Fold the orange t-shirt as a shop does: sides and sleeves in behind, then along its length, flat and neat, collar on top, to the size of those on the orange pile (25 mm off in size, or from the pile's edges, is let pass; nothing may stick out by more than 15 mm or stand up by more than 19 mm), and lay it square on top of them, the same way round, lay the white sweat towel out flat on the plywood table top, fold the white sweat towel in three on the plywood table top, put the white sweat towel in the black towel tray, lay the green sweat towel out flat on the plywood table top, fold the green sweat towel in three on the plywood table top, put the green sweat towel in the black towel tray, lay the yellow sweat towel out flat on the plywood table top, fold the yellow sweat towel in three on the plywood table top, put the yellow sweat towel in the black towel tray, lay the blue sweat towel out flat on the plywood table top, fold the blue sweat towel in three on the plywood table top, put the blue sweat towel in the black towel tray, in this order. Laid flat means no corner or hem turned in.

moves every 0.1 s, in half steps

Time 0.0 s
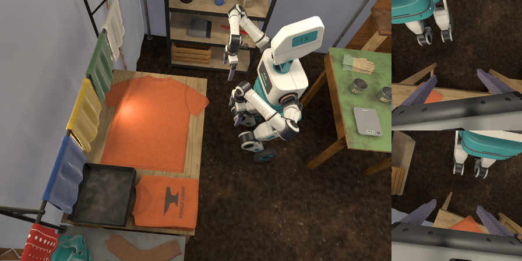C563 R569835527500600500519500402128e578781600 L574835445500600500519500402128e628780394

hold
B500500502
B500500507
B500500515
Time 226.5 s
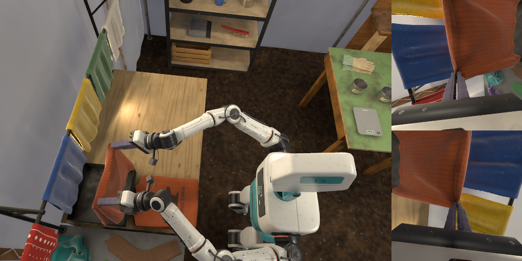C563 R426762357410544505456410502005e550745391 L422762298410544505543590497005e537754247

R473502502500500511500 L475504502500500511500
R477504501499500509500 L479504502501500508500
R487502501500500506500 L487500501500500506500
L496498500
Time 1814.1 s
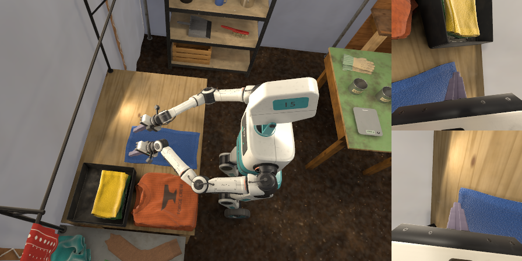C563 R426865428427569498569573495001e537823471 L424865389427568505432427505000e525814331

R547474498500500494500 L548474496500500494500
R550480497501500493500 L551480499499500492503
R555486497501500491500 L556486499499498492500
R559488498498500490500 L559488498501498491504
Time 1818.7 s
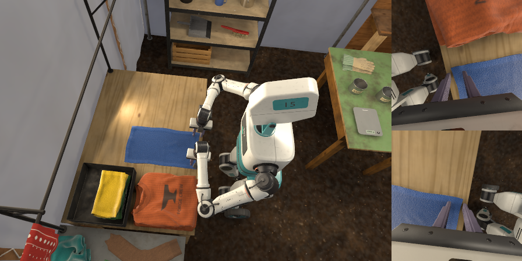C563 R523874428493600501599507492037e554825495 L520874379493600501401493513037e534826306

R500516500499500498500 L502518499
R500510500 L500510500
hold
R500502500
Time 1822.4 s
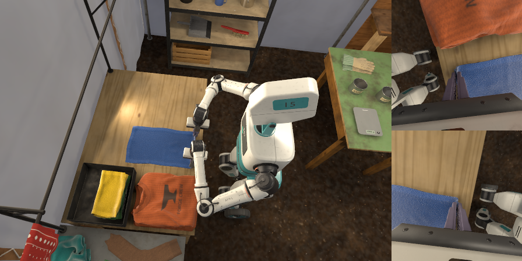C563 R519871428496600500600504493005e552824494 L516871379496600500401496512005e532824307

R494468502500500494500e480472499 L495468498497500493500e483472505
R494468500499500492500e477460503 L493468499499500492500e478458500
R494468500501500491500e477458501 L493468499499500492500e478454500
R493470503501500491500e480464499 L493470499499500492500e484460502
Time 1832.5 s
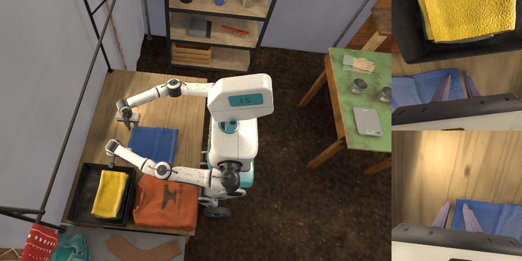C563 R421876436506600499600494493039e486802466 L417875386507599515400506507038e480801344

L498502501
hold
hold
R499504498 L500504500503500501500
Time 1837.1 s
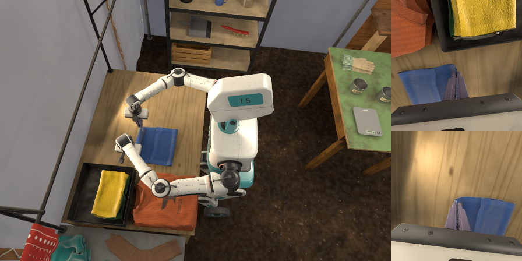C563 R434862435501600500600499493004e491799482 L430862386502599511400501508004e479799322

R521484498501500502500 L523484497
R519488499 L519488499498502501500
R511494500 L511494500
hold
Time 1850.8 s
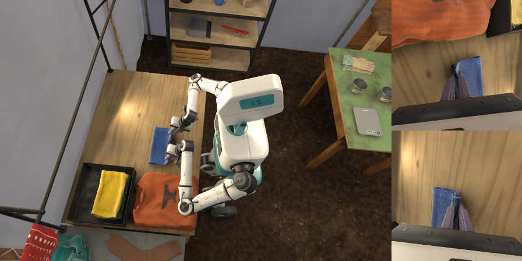C563 R481870428457590503590543494013e519828498 L478870386457590506411456513010e510828309

R487464501 L489464500500500504497
R486462502500500504500 L487462501
R483460500500500504500 L485460500501500502500
R483458500500500504500 L482458499501500504500
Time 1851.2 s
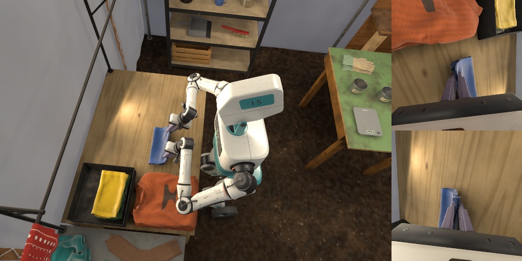C563 R477862428454589502589546494013e516826497 L475862386455589507412454513008e507825310

R480456499497498503500 L482456499500500504500
R480454499497498503500 L480454499500500504500
R478454500500500504500 L478454498500500504500e484470502
R478454498500500504500 L477454496500500504500
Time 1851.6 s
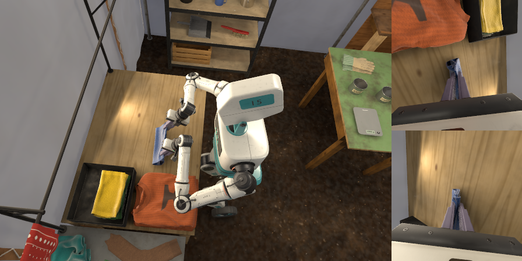C563 R473852428452588501587548494013e512823496 L471852386452588507413452513008e504820311

R478452498498498505500 L475452497500498504500
R478450498498498505500 L478450498501500504500
R478450498498500505500 L478450498502500506500
R479450496498500505500 L478452494
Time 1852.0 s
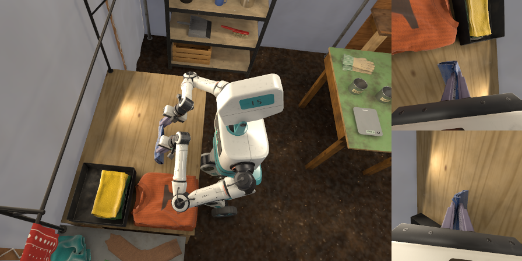C563 R468841427449586499586551494013e508819494 L466841385449586508415449512008e501814311

R481452495498498505500e480468497 L479452496500498504500
R481452495498498505500e481456506 L479452496500498506500
R481452495498498505500e483462500 L480452493
R482454492497498503500e485464500 L481452490500500504500
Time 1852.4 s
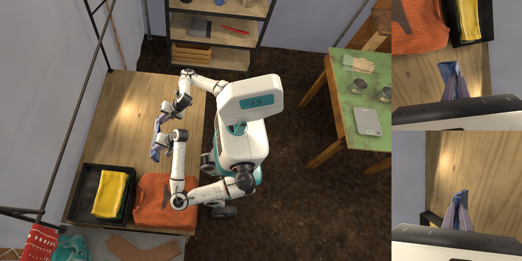C563 R464830426446584496584554494013e504811494 L461831384447584507416446511008e499808312

R481456490497498503500e486458502 L481456490500500504500e491464493
R481458490498498505500e487454505 L483458490500498504500e491454484
R483458490498498505500e489454504 L484458487500498504500e494458485
R485460489497498503500e491464499 L484460487500500504500e496470489
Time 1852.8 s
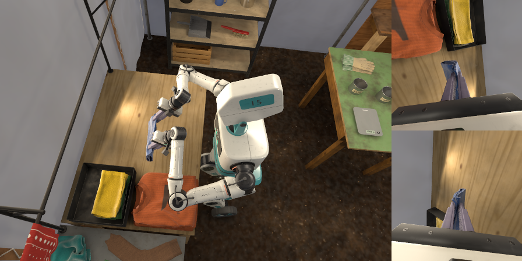C563 R460821424443582494582556494013e501802494 L457821382444583507418444511008e498800310

R487464488497498503500e490474491 L485464489501500504500
R487466488497498503500e491476495 L485466489501498504500e499472487
R487468490497498503500e494468500 L487470488e501462487
R488472492e496470500 L489472489499500503500e499466487
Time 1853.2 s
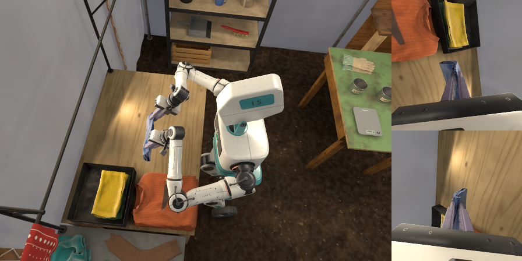C563 R457814421442581491581558494013e499795493 L454814379443582507419442510008e497793308

R491474493499500503500 L490474491500500504500e501478491
R493482494499500503500 L493482494
hold
hold
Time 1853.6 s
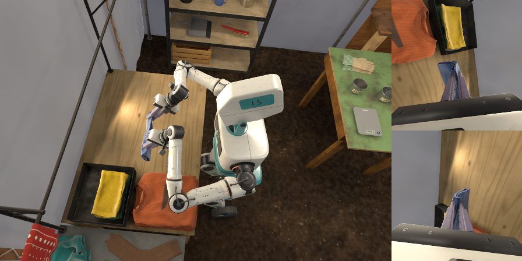C563 R456810420441580491581559494013e498792492 L453810378441581507420441510008e498790306

hold
hold
hold
L497502499
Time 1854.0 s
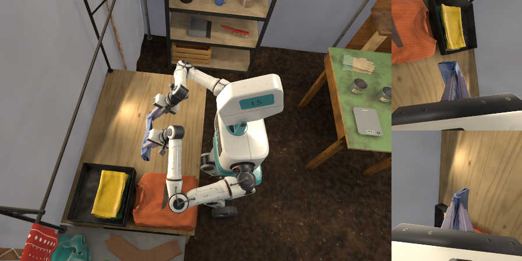C563 R456810420441580491580559494013e498793492 L453810378441581507420441510008e498790306

R498502501
hold
L499500498
hold
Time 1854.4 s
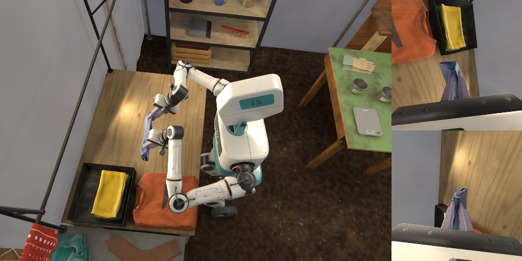C563 R455810420441580491580559494013e498793492 L452810378441581507420441510008e498790306

hold
hold
hold
hold
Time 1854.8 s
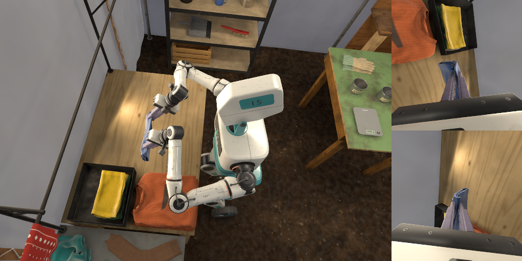C563 R455810420441580491581559494013e498793492 L452810378441581507420441510008e498790306

hold
hold
hold
hold
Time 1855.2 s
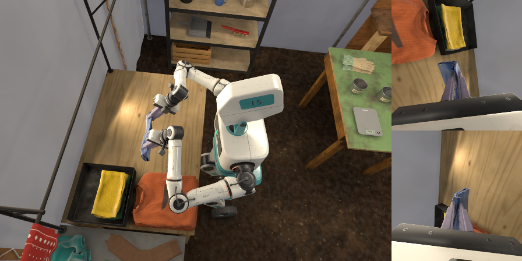C563 R455810420441580491581559494013e498793492 L452810378441581507420441510008e498790306

hold
hold
R500498500 L499500496
R499496487 L498498486
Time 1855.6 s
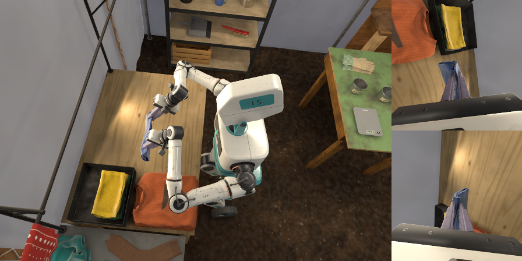C563 R455810420441580491580559494013e498793492 L452810378441581507420441510008e498790306

R498496475500498500500 L498496473
R497496467 L497494465
R495496467498500501500 L495494465
R495496465499500503500 L494496464
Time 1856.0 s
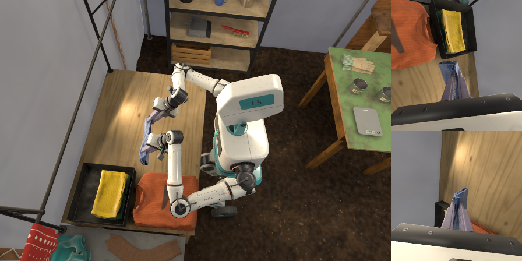C563 R455809414441580490581559494013e494792486 L452809371441581507420441510008e500791301

R494496464499498503500 L493496462501498502500
R493494462 L492494460
R491496461498500501500 L491494461
R489496461498500501500 L488496460
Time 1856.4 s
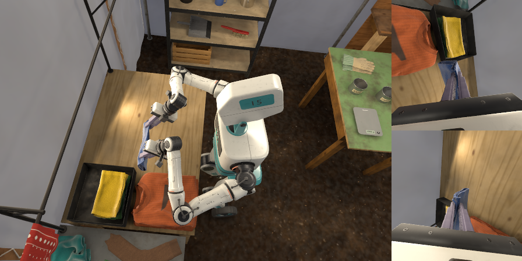C563 R453808405440579489580560494013e490791479 L450808363441580507420440509008e503791294

R488496460498498501500 L487498458498498501500
R487496458 L486496456
R487496458499498503500 L486496456
R485496457 L484498455501498502500
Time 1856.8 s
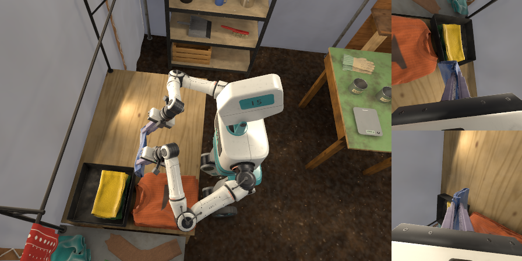C563 R451807396440579487580560495013e488790471 L447808354441580507420440509008e506792288

R482498455496498501500 L482498455
R480498456 L479496454
R480498456 L479498454
R478498455499498503500 L479500454499498503500
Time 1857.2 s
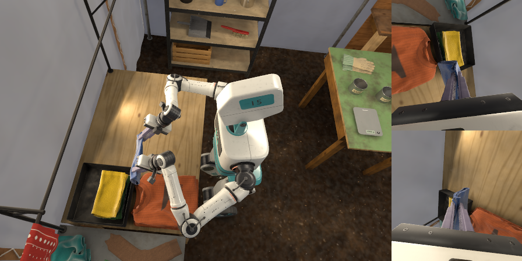C563 R446807386440579485580560495013e486789463 L443807344440580507421440508008e510793282

R478498455497498503500 L478500455
R476498458 L476498456
R476498456 L476498456
R474500457499498503500 L475500454501498502500
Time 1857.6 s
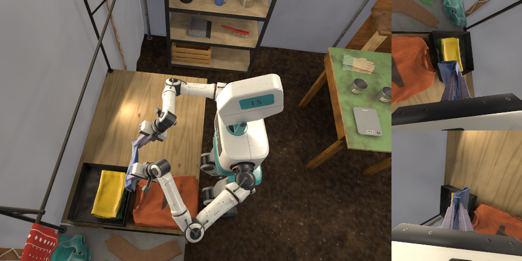C563 R442807377439578484579561495013e485788455 L438807335440579506421439508008e514794277

R472500457497498503500 L473500455
R472500457497498503500 L472500457499498503500
R470502458497498503500 L469504456500498504500
R465508456495496504500 L466510453
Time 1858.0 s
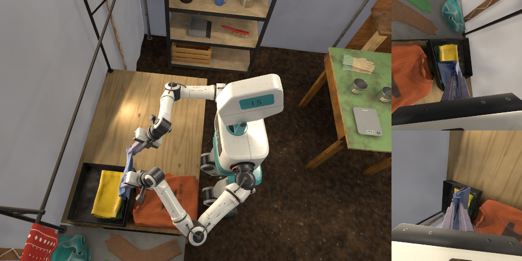C563 R436807368438577482578562495013e484787448 L433807326439579506421438507008e517794274

R462516453 L463516452500498504500
R456522455497498503500 L458520454
R455522458496498506500 L454524456500498504500
R453522463496496506500 L452522461
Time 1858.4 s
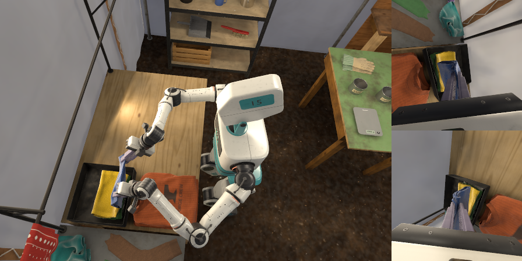C563 R427811357437575478577564495013e485788440 L423812315437577506423437506008e519796273

R450520468 L452520466500498504500
R447516476497498503500 L449514475500498504500
R446510483496498506500 L448508482500498504500
R443502493497496508500 L444498490499500507500
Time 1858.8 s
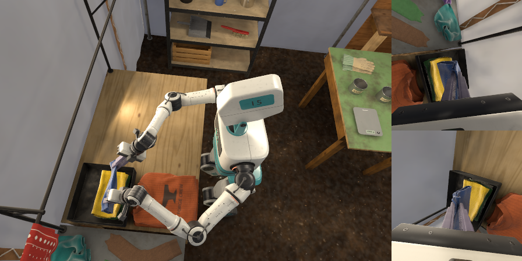C563 R416815351436573476576565495013e486789434 L412815309435576505424435505008e516797276

R440492496497496508500 L441492494499500509500
R436486498495496509500 L438488497499498509500
R435488500495498509500 L436488498499498509500
R439492503497498508506 L440492501501500508500
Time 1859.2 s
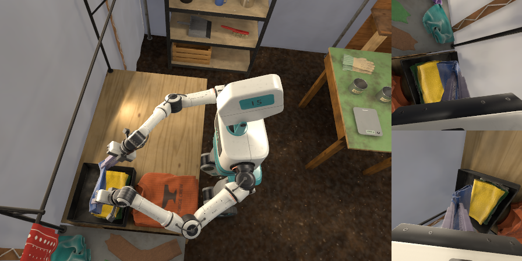C563 R403813350433568472572569495013e487788431 L399813309431573505428431505008e510795283

R443498504499498509500 L444500501501500508500
R444514505499498509500 L447516502499498509500
R447530506499498507500 L448530506499498507500
R454544508498498505500 L457542505500500506500
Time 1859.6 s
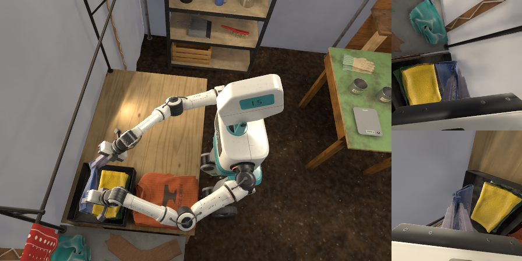C563 R391816351430565470569572496013e488787426 L387817309428569505431428505008e505795290

R464548508498500505500 L467546503500500506500
R484548504501502502500 L486548502501500502500
R503548503502502495500 L504546500499498496500
R520548501503502490500 L521546498499498492500
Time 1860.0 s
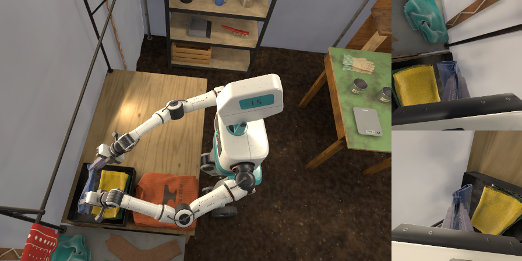C563 R387826351430565470569572495013e489791423 L384827310428569505431428505008e504798293

R529548501502502488500 L531548496500500489500
R532546500502502488500 L535548497499500487500
R534544499501502487500 L535544497499500487500
R534542499501502487500 L535542497498500486500
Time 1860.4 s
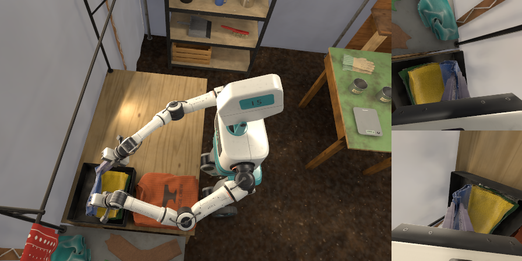C563 R394836351435571472575566495013e489796425 L390837309434575505425434505008e506802290

R534540499502502484500 L535540497498500486500
R532536500502502484500 L533538497498500486500
R534534499500502485500 L533534497498500486500
R534534499501502487500 L535532497498500486500
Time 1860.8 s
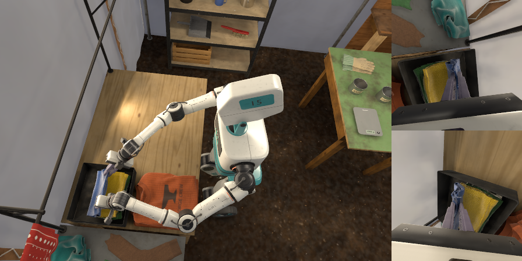C563 R401845351443578473582558494013e489799425 L397845309442581504419442506008e508805288

R532532500501502487500 L533532497498500486500
R532530498501500487500 L532532498499500487500
R528530500501500487500 L532530498499498487500
R528528500501500487500 L530530499498498486500
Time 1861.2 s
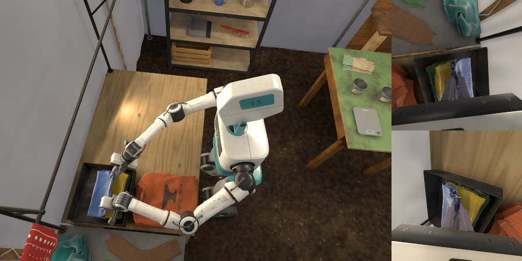C563 R408851350451583474587550494013e490801425 L404851309450586504414450506008e510806287

R528526500502502488500 L527528498498500486500
R526526500500502489500 L525526498499500487500
R523524499500500489500 L525524497500500489500
R523524499502500488500 L523524497500500489500
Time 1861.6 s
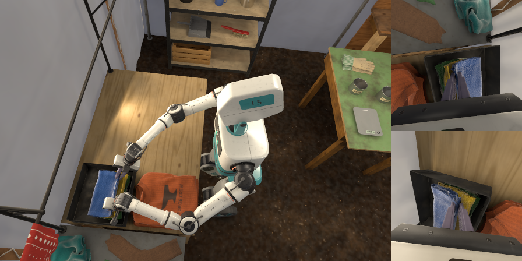C563 R413857350458587474590542494013e490803425 L410857308458591503410458506008e510807287

R521520498500500489500 L520520496498500490500
R513512499500500494500 L513512499499500492500
hold
hold
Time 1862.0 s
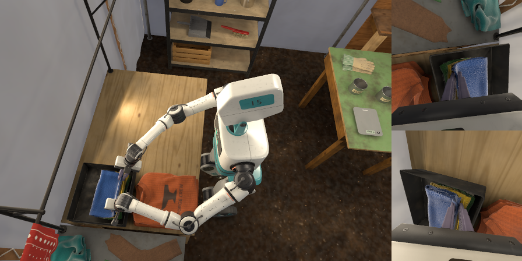C563 R416860350462589475592538494013e491804424 L413860308463593503408462507008e510808287

hold
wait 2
R505500502501502497500 L506500500499500498500
R508500503500502496519 L512500497499500496524
R507496501 L510498498
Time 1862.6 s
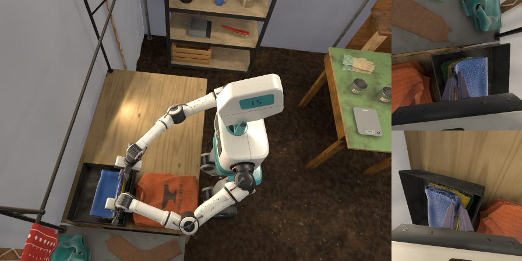C563 R417860350463589475593536493013e491804424 L414860308463593503407463507008e510808286

R504494500501500497500 L506494498
hold
hold
R500498500
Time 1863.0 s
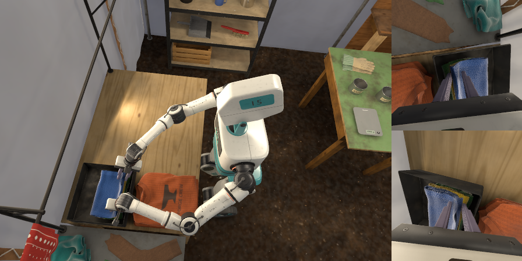C563 R418859350464590476593535493032e491803424 L415859307464593502407464507032e511807286

hold
hold
hold
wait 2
R504494499499500498500 L504490500499500498500
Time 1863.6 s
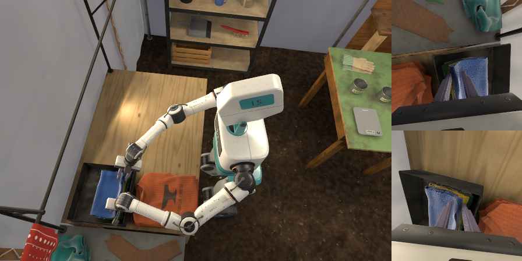C563 R418859350464590475593535493032e490803424 L415859308464593502407464507032e510807286

R510484498499500496503 L509482501500500496500
R513478499499500496500 L512476502500500494500
R511476500500500496500 L512474502500500494503
R509472501499500496500 L510472503
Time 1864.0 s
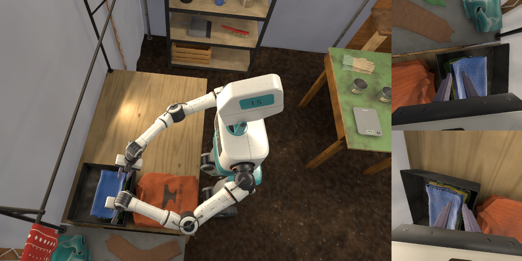C563 R420854350467591475594532493035e490802425 L417854308468595502406468507032e510805286

R509468501499500498503 L507468501499500498506
R506464504500500500500 L506464500500500500500
R505462502499498503500 L507462501501500502500
R507462506 L507460501501498504500
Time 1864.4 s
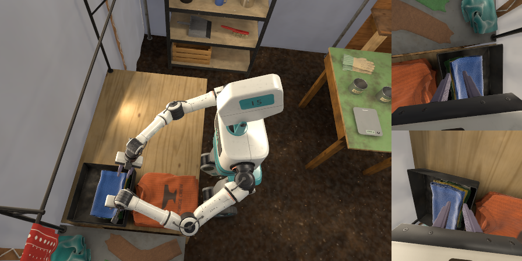C563 R422846351466590474594533493038e489799427 L419846308467594502406467507038e510802285

R507460506497500503504 L508460503501500504504
R509460507499500507500 L509462501502500506500
R512464508499500509500 L510464503504502509500
R513464512500500511500 L512464504504502509500
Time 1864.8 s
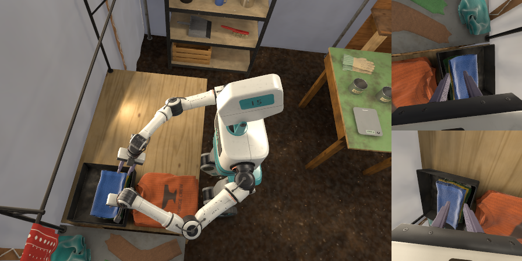C563 R424838352461588473592538493042e487798432 L421837309462592504408462507042e512800281

R516466513500500511504 L515464505504502511504
R518468512500498511500 L516466507506502510500
R519470514502498510500 L518470508506502509500
R517472515501500508500 L518474508506502509500
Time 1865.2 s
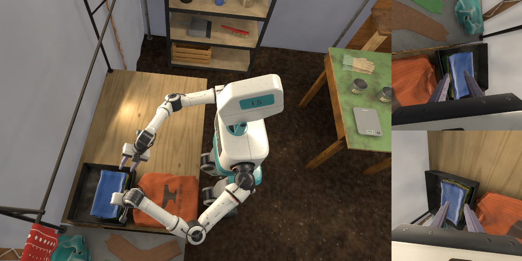C563 R428831355454585473589546494046e486798439 L424830310455589508411455506046e516800276

R519474514499500509503 L518476508504502509503
R517478515499500509500 L516476508504502509500
R517480515500500506500 L516480508503502507500
R516484513500500506500 L516484507504502505500
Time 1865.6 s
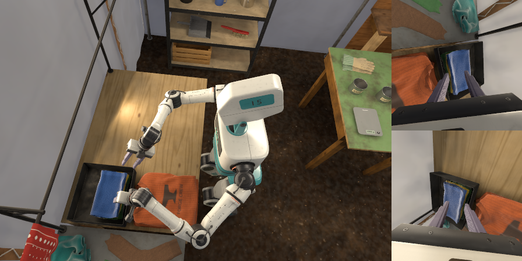C563 R431826359449582472586551493049e485798444 L428826312449586511414449506049e521801272

R515486511500500506500 L513486506504502505500e516494485
R509492507 L508490503
L503496501
hold
